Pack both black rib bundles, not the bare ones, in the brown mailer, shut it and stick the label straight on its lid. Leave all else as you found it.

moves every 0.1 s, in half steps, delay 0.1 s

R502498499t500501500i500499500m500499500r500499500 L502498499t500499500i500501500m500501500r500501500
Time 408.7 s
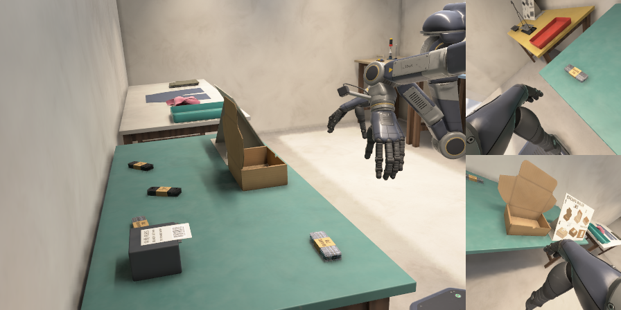C517 R591597596484599495413489548096t515488623i521606624m504606625r487607622l472604602e672608583 L586595510488599511500489599096t515512623i521394624m504394625r487393622l472396602e632524468

R488488481505490503500t500504501i500498501r500498500l500499501 L499500490502516493500t500497501i500502501l500501500
R462472451514474504500t500510503i500495502m500497501r500497500l500498501 L494504475504544480500t500491502i500504501m500503500r500503500l500502501
R444460430520462504500t500501501i500498501m500497500 L488508462504560473500t500499500i500501500m500502500r500502500
R440458424521460506500t500500501m500499500l500501500 L487510460506564473500t499500500i500501500m500503500r500502500l500501501e520492456
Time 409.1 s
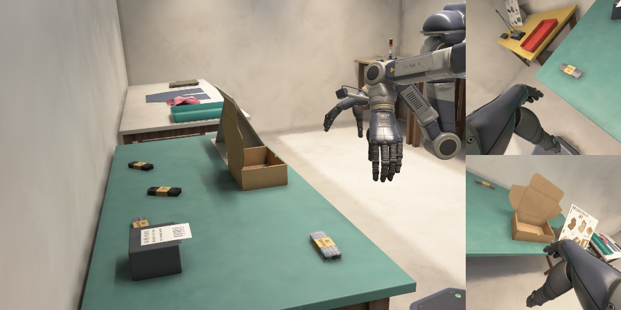C517 R585593589483599500408484536095t515494625i521602625m504604626r488604622l472603603e666609585 L585596506501599514520486597095t515507625i521398625m504396625r488395622l472397603e633524465

R443458426519460507500t500499500i500502500m500501500r500498500l500499501 L490508463507566477500t500503499r500501500l500502501
R445458427519460507500t500508501i500499500m500501500r500496500l500497502 L493506464507568481500t500499500i500501500m500502500r500502500
R445458427519460507500t500502500i500498500m500496500r500497500l500498501 L494508466507570483500
R445460425519460507500i500498500m500496500r500497500l500498501 L492508467508570485500t500498500i500502500l500497499e523506459
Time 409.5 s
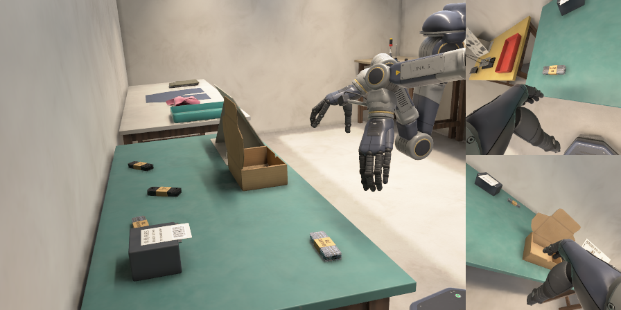C517 R571584573478597509403477504090t515497625i521599626m504604626r488601622l472601604e644607587 L583598498525596512561475575094t515508624i521398625m504398625r488397622l472399604e637524456

R446464423519460507500t500498499i500501499m500496500l500498501 L493508464507570489500m500502500r500502500l501502501e525506459
R449466420519462507500t500501500m500496500r500498500 L493508464507570496500t500498500i500502500m500501500r500501500l500499499e528512456
R454468416519462507500t500502500i500504498m500496500r500498500l500499500 L495508466506570500500i500502500m500503500r500503500l500503502e528514457
R458472415519462507500t500502500m500496500r500497500l500499500 L498506467507570502500t500498500i500502500m500501500r500501500l500499500e532518456
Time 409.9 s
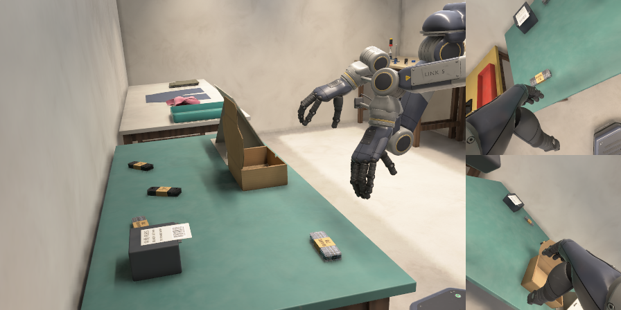C517 R559576556470594516407476471086t515496625i521595627m504598626r488598622l472597606e627601584 L582600490535594501588467533090t515506624i521401625m504399625r488399622l472399604e643525446

R460476414516462505500t500505501i500506499m500499500 L498506467508570506500t500496501i500503501m500501500r500503500l500503502e536522455
R461478411516464505500t500518501i500499500m500496500r500498500 L497506465507570508500t500498500i500502500m500501500r500501500l500499500e539528456
R465480408514466506500t500502500i500500499m500497500r500498500l499501500 L498508467506570513500t500497500i500503500r500503500l500503502e543528457
R468484405514466506500t500502500i500501500m500498500l499502499 L498506467505568517500t500493501i500504500m500502500r500503500l500503502
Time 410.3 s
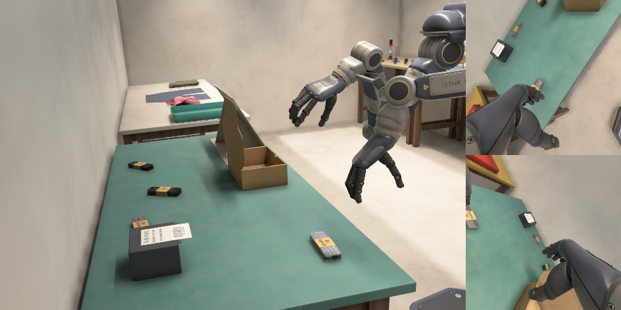C517 R549571537462590520420479444074t515507626i521596627m504595626r488596622l473593608e615593580 L580602482528595488594471481085t515502624i521404625m504401625r488402622l472401605e651530436

R470486405514466506500t500509499i500497500m500495499r500497500l500501500 L499506465505568522500t500498500i500501500
R472488406514466506500t500498499i500499499m500498500r500497500l500499500 L501506464505568523500i500501500r500501500l500501500
R474490405514468506500t500498500i500498500r500498500 L501508464504566526500t500501500i500501500r500502500l500501500e548556472
R472490406514468506500t500506499i500497499m500495500r500497500l500497501 L501508462503564530500t500495500i500504500m500502500r500503500l500501500e546558479
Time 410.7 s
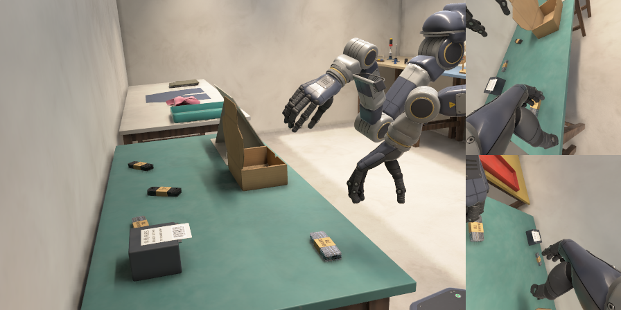C517 R542568516454586520438485423069t515509625i520593627m504591625r488592622l472593607e606585573 L579604475504599484576486436080t515499625i521406625m504403625r488404621l473406607e661539428

R472490406514468506500t500498500i500503499m500498500 L501510462504564532500t500499500i500502500m500504500e544564486
R472492406514468506500t500497499i500495499l500499501 L501510462502562533500t500495500i500503500m500502500r500503500l499499500e539570496
R480494431509476503500l500498501 L500510460501562537500t500487500i500508500m500505500e532564502
R493496471503488501500l500500501 L499510458500560540500t500499500i500501500m500501500r500503500l499499500
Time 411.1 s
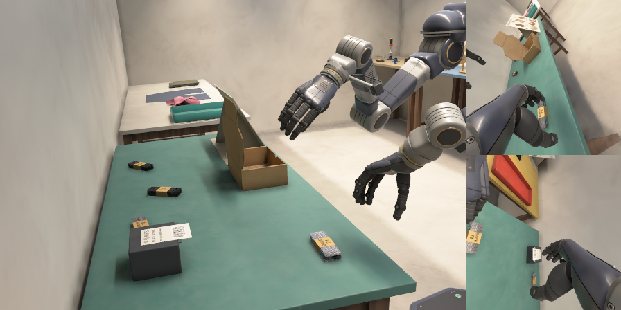C517 R535566494446582519458494409070t515505624i521590626m504589625r488590622l472592608e599572563 L577606465470595494534505406069t515493625i521411625m504406625r488408621l472408608e673555424

L499512458498558540500t500494500i500504500m500504500
L500512460496558541500t500507499i500497500m500503500
R501500504 L499508471498544532500
L498504488499520515500
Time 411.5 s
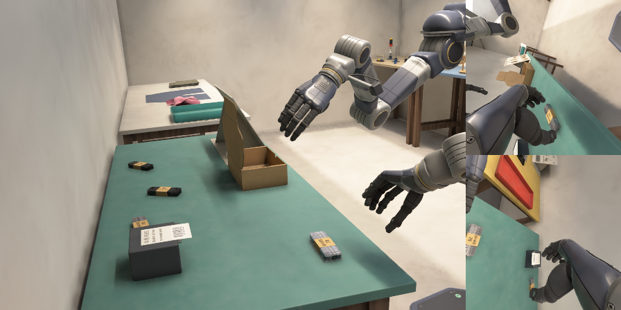C517 R535565494446582518460493409070t515504624i521589626m504589625r488590622l472590609e599572562 L576608457445583511493508401068t515494624i521412625m504410625r488410621l472408608e675565427

Lt500502500
hold
hold
hold
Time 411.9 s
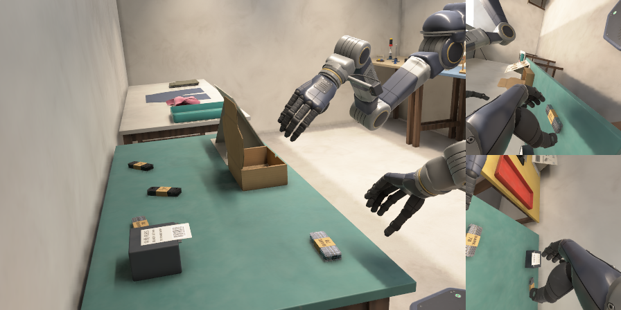C517 R535566494446582517460493409070t515504624i521589626m504589625r488590622l472590609e599572562 L575608457444582511491507401070t515496624i521411625m504410625r488410621l472408608e675565428

L503498501
R501498504
hold
R503498503
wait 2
Re494494506
